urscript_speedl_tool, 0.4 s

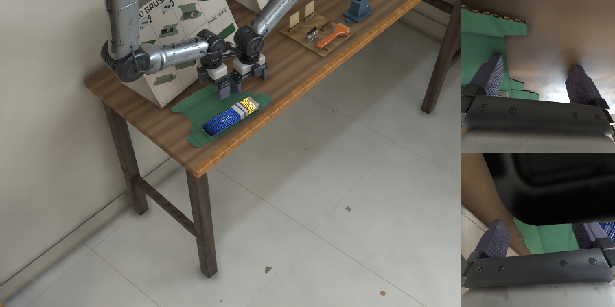R -96 1338 1357, 3 100 -3, 62 -4 -78, 94. L 18 1365 1405, -1 100 -1, 80 1 60, 93. Base. Camera 1378, -2 78 63, 100 3 0

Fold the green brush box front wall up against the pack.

speedl(in_tool([-0.005, 0.035, 0.025, 0.00, -0.02, -0.02]), a=5) # right
rq_move(0) # right
speedl(in_tool([0.000, 0.000, 0.000, 0.00, 0.00, 0.00]), a=5) # left
rq_move(0) # left
set_base([0.000, 0.000, 0.000])
